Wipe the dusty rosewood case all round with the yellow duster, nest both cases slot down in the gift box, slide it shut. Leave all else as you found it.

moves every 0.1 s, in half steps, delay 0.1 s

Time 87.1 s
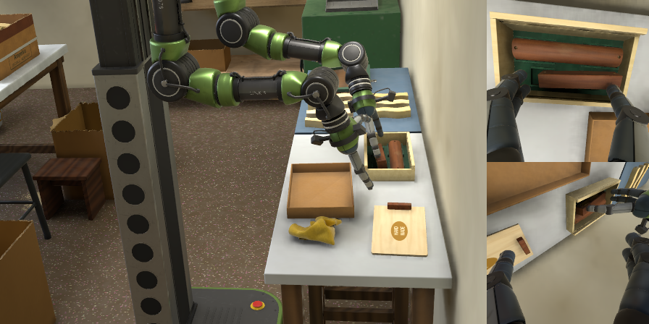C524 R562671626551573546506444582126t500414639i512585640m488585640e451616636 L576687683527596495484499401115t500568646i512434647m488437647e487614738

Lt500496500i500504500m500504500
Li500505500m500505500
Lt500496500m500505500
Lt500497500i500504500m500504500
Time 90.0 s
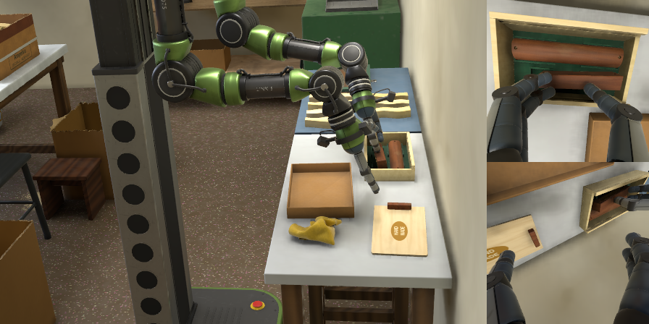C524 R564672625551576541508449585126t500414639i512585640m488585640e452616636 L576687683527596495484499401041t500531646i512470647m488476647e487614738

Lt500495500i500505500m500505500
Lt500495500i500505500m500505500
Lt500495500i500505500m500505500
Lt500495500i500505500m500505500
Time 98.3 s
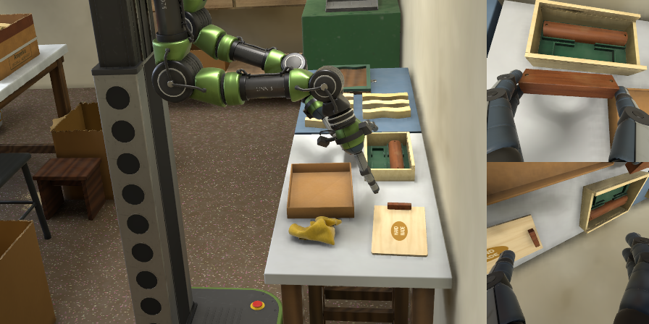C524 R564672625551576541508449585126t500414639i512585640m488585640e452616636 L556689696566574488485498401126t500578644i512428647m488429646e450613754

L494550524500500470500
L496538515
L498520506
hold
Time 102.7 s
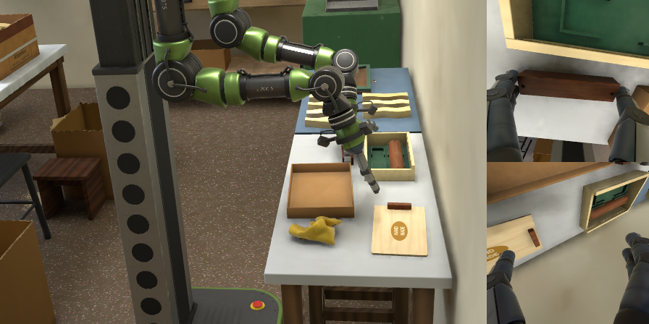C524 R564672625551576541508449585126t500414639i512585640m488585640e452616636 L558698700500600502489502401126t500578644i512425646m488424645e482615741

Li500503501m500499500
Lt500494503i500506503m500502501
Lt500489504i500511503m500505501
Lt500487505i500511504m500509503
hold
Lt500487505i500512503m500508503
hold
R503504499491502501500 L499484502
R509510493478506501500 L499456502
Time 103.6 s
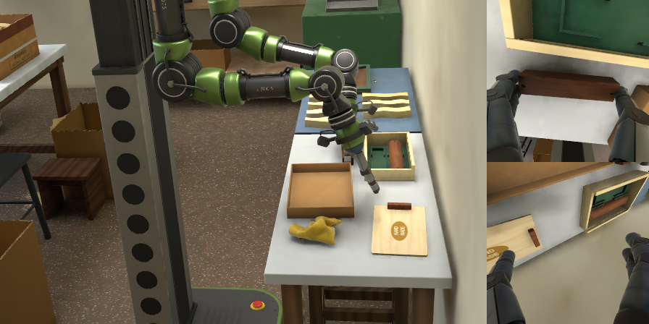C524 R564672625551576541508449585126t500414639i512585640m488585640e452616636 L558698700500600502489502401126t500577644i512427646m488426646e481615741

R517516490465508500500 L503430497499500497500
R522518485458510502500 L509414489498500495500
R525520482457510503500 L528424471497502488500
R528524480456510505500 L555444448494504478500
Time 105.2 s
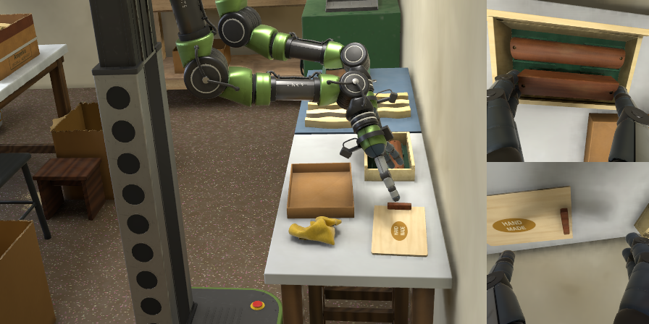C524 R576683616546588493520498598126t500414639i512585640m488585640e469615636 L577688683525597495485498401126t500577644i512427646m488426646e488614737

Rt500508505i500492505m500491505 L497512501497502507500
Rt500512507i500488507m500488507 L497524501494502513500
Ri500488506m500488506 L498528499
Rt500511503i500489503m500489503 L500522500496500505500t500489504i500513504m500509503
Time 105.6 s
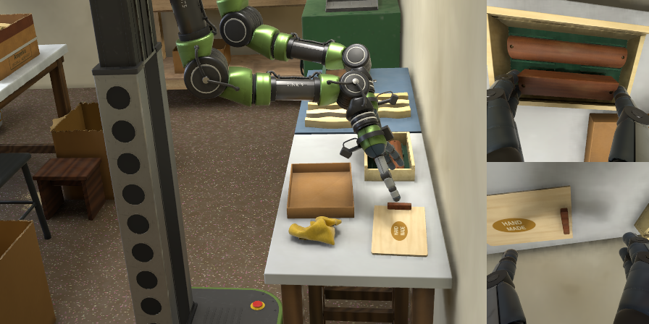C524 R575683616546588493520498598126t500422644i512578644m488577645e469615636 L577691683521598493484496401126t500577645i512427646m488426646e491613736

Rt500511501i500490501m500489501 L497516501498500499500
Rt500512500i500487500m500487500 L496510505
Rt500511500i500488500m500488500 L494506508
Rt500511500i500488500m500488500 L493502510502500501500
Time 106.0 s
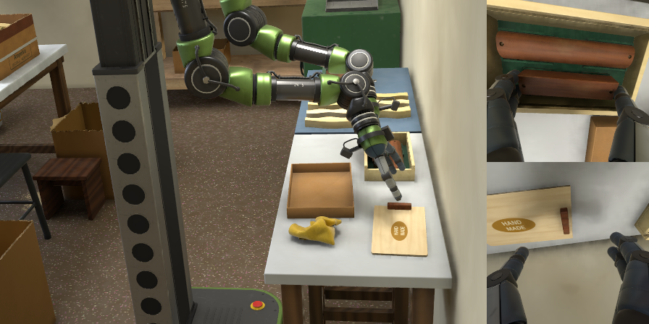C524 R576683616546588493520498598110t500436646i512563647m488562647e469615636 L577693683520598491484494401126t500577644i512427646m488427646e491613736

Rt500511500i500488500m500488500 L497506507505500513500
Rt500511499i500487500m500488500 L504508502511502524500t500486505i500512503m500508503
Rt500511499i500488500m500488500 L507512499514502532500
Rt500511500i500488500m500488500 L505514498516502533500
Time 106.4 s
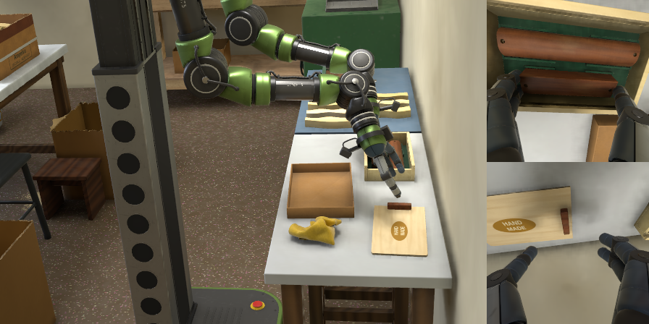C524 R575683616546588493520498598079t500451645i512547646m488547647e469615636 L577694684510599495484496401126t500577644i512429647m488428647e498611734

Rt500512500i500488500m500488500 L503512499513500525500
Rt500513500i500488500m500488500
Rt500512500i500488500m500488500
Rt500512500i500488500m500488500
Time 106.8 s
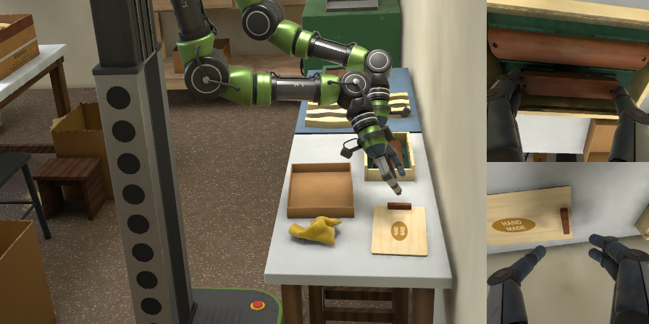C524 R576683616546588493520498598055t500463645i512535646m488535647e469615636 L577695684499600498485498401126t500577644i512429646m488428647e505608731

Rt500512500i500488500m500488500
Rt500502500i500499500m500498500
Rt500501500i500499500m500499500
Rt500501500i500499500m500499500 L495498502502502494500
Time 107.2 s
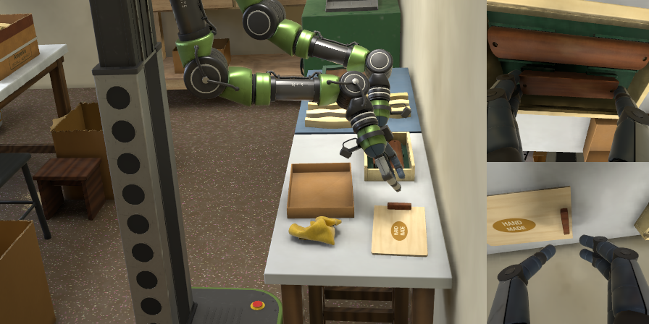C524 R576683616546588493520498598035t500473645i512525647m488525647e469615636 L577695684499600498485498401126t500577644i512429646m488428647e506608731

Rt500507499i500494499m500494499 L493488501499500487500
Rt500505500i500495500m500496500 L493480501497500481500
Rt500503499i500498499m500497499 L494474499494500478500
Rt500500501i500500501m500500501 L496476500495500482500
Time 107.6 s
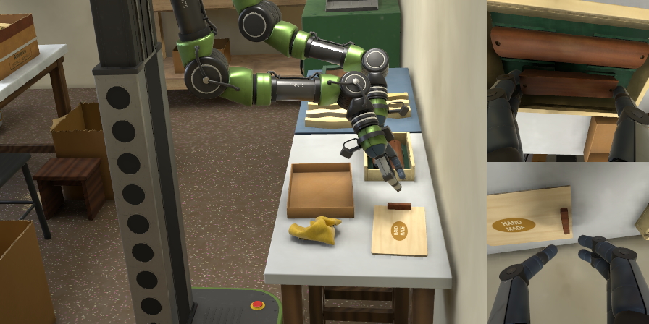C524 R576683616546588493520498598027t500478645i512522646m488521646e469615636 L577693684505600497485498401126t500576645i512429646m488428647e499611734

Rt500502500i500499500m500498500 Li500511502m500507502
Rt500506498i500496499m500496499 Lt500494502i500508501m500505501
Rt500501500i500499500m500500499
Rt500498500m500501500 Lt500497500i500505501
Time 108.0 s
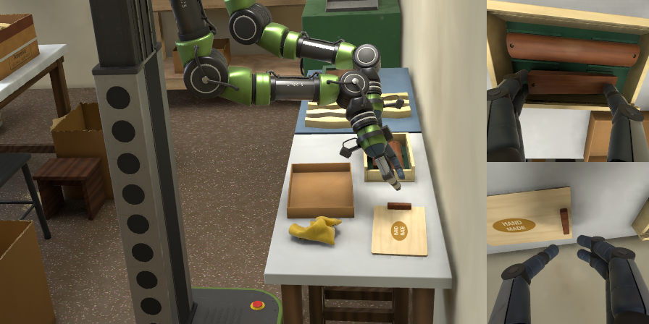C524 R576683616546588493520498598022t500481644i512520646m488519646e469615636 L577691684511599495484497401108t500563650i512438648m488437650e496612735

Rt500497501 Lm500502500
L497500501498500499500i500505501
L497504503494500499500t500498500i500506501m500503500
L498506504489500500500t500498500
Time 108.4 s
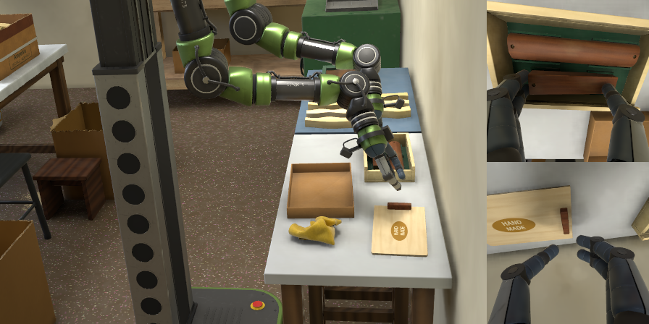C524 R576683616546588493520498598025t500478645i512521646m488521646e469615636 L577691684511599494484496401105t500561649i512439648m488438650e496612735

L498508504489500500500t500498500i500506500
L498508504489500500500t500497500m500502500
L498508504489500500500i500506500m500502500
L498506504491500501500t500497500m500503500
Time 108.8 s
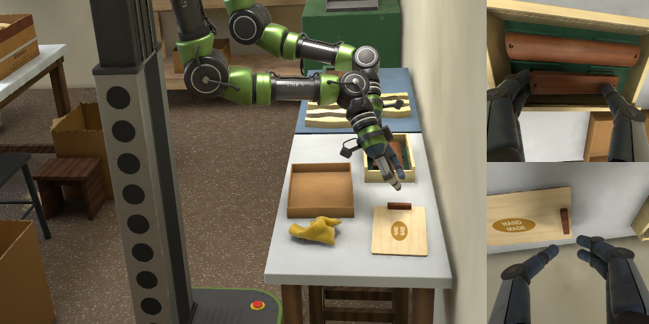C524 R576683616546588493520498598025t500478645i512521646m488521646e469615636 L577692685511599488485490402103t500560649i512441648m488439649e496612736

L497504503494500499500t500497500i500506501
L497502501m500503500
Lt500497500i500507501m500503500
Li500507500m500504500
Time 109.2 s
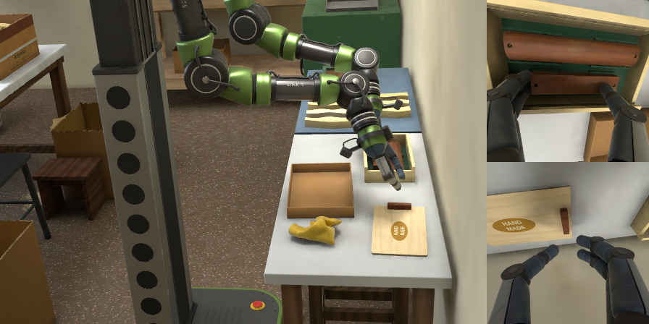C524 R576683616546588493520498598025t500478645i512521646m488521646e469615636 L577693685512598484485486402099t500558649i512442648m488440649e495612736

Lt500497500
Li500507500m500504500
Lt500496499i500507500m500504500
hold
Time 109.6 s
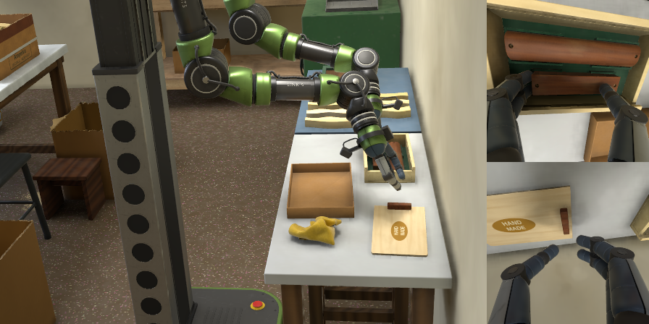C524 R576683616546588493520498598025t500478645i512521646m488521646e469615636 L577693685512598484485486402096t500556648i512444647m488442648e495612737

Lt500500499i500503501m500501500
Lt500508499i500494500m500494499
Lt500513498i500488499m500489498
Lt500513498i500488499m500489498
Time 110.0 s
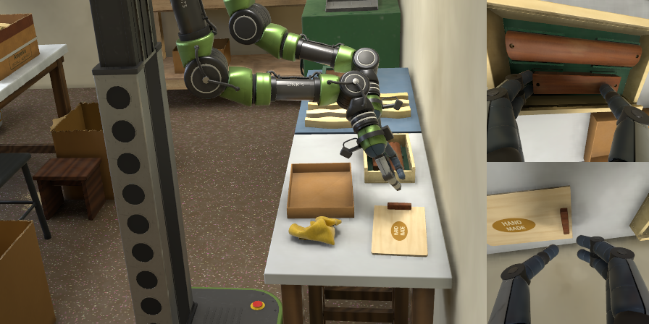C524 R576683616546588493520498598025t500478645i512521646m488521646e469615636 L577693685511598484485486402105t500562647i512440648m488438648e495612736

hold
Lm500497500
Lt500501500
L498496499
L497476501
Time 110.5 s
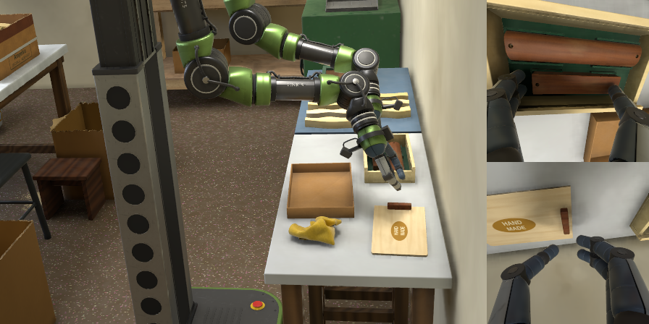C524 R576683616546588493520498598025t500478645i512521646m488521646e469615636 L577693685512598484485486402121t500570645i512431647m488431647e495612736

L497454501
L495432502499498491500
L488422502497498481500
L484420502494498469500
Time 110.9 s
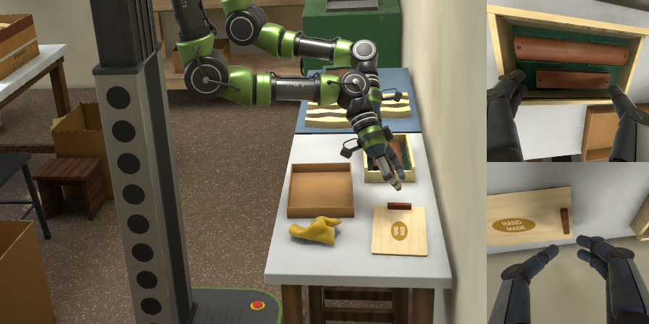C524 R576683616546588493520498598025t500478645i512521646m488521646e469615636 L577684685516597484485486402121t500570646i512431647m488431647e490614738

L481426503493498465500
L486448503495498472500
hold
L497490501499500493500
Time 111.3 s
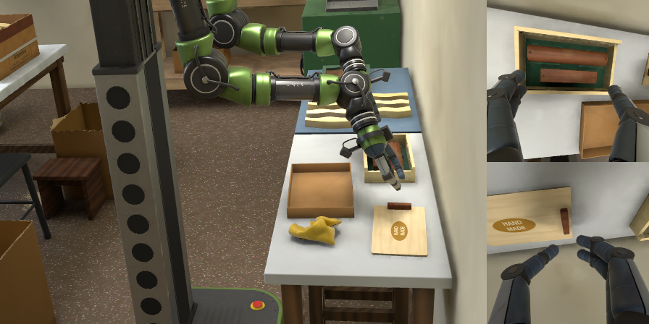C524 R575683616546588493520498598025t500478645i512521646m488521646e469615636 L574674685532593482484486402121t500570646i512431647m488431647e479615742

hold
hold
hold
R500508500501500513500
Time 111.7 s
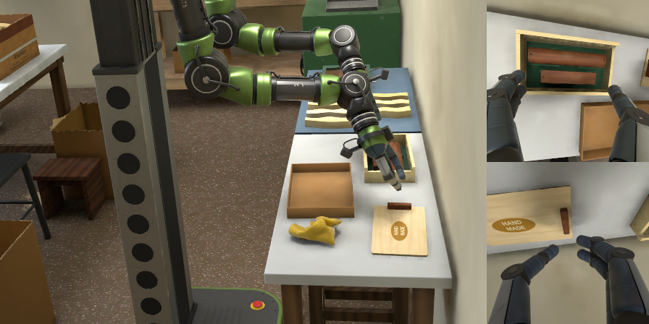C524 R576683616546588493520498598025t500478645i512521646m488521646e469615636 L575674685533593481483486402121t500570646i512431647m488431647e478615742

R504520500503500528500
R510530498507500540500
R510534498507500544500
R510534498509500545500
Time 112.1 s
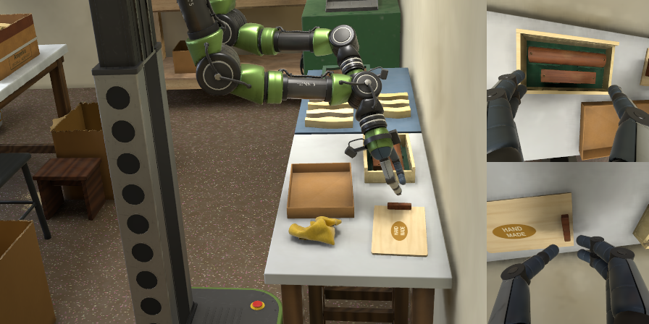C524 R577687615529596495520499598025t500478645i512521646m488521646e480612635 L575674685533593481483486402121t500570646i512431647m488431647e478615742

R509532499508500543500
R507534499507500540500
R505534498507500535500
R501534498505500524500
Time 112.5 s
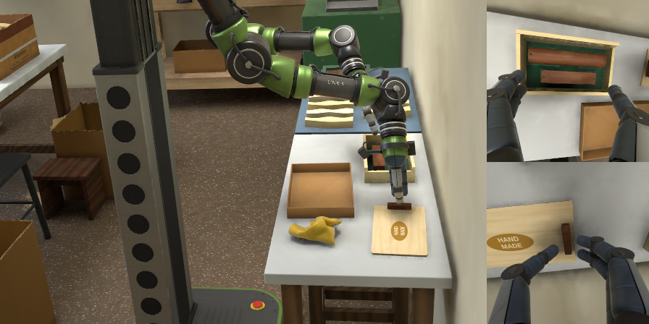C524 R578694615505600499520500598025t500478645i512521646m488521646e498605635 L575674685533593481483486402121t500570646i512431647m488431647e478615742

R500528500
R497520501
hold
hold
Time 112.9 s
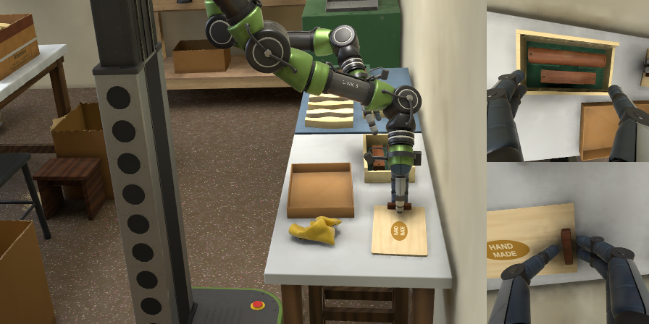C524 R578698615500600500520500598025t500478645i512521646m488521646e505601634 L575674685533593481483486402121t500570646i512431647m488431647e478615742

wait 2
Rt500499501
Rt500504500i500495500m500496500
hold
Rt500505500m500496500
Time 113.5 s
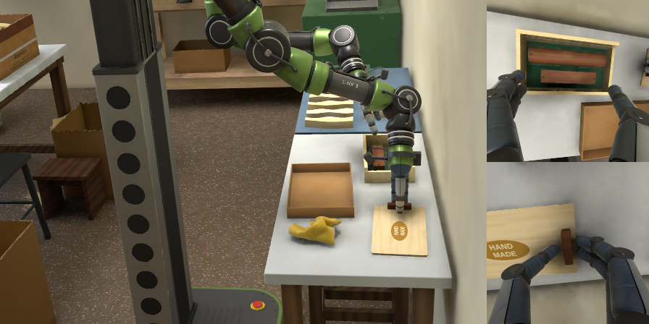C524 R578698615500600500520500598023t500479645i512519647m488519646e505601634 L575674685533593481483486402121t500570646i512431647m488431647e478615742

Rt500504500i500495500m500496500
Rt500504500i500495500m500496500
Rt500505500i500495500m500496500
Ri500495500m500495500
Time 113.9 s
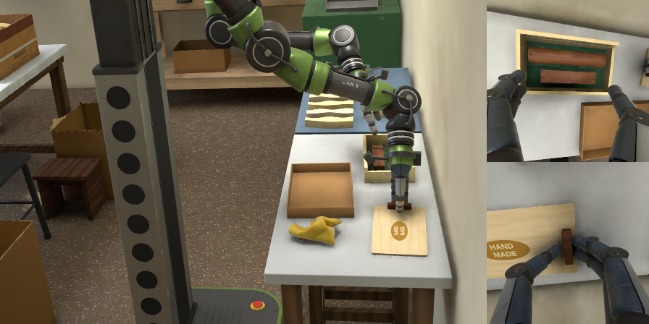C524 R578698615500600500520500598013t500484645i512514647m488515646e505601634 L575674685533593481483486402121t500570646i512431647m488431647e478615742

Rt500502500i500501500
Rt500499500i500501500m500498500
Rt500511495i500491496m500493497
Rt500522489i500481492m500484493
Rt500529483i500476488m500478488
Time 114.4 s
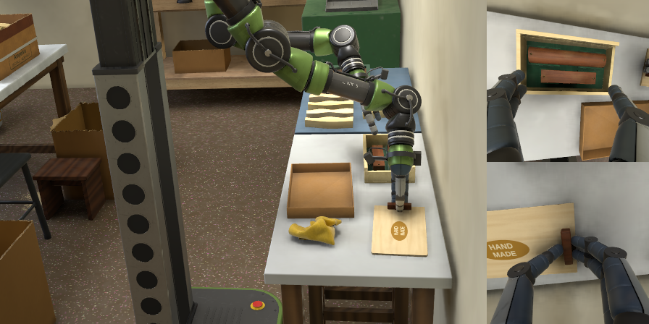C524 R578698615500600500520500598008t500487645i512512646m488512646e505601634 L575674685533593481483486402121t500570646i512431647m488431647e478615742

R498484499 L487500501495496496500
R498458499t500527485 L468502504487492490500
R494432499499500497500m500479490 L446506505480486485500
R486414498498502495500 L433506508477484482500
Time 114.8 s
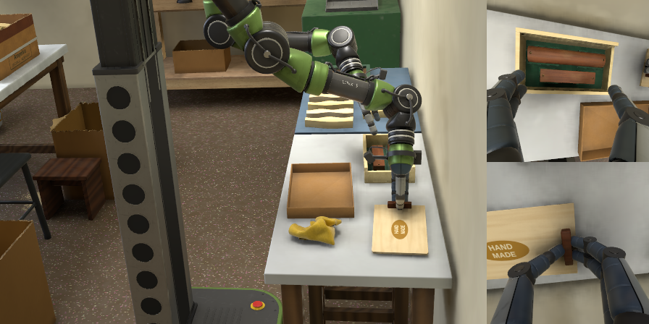C524 R578695615500600500520500598007t500487644i512511646m488511646e501604634 L572674685536591479485483403121t500570646i512431647m488431647e472616744

R466410494497504486500 L424508511475480483500
R443414486498506475500 L417508510474478484500
R419422480497508466500 L429508509479482489500
R405426477496508459500 L454504506487488494500
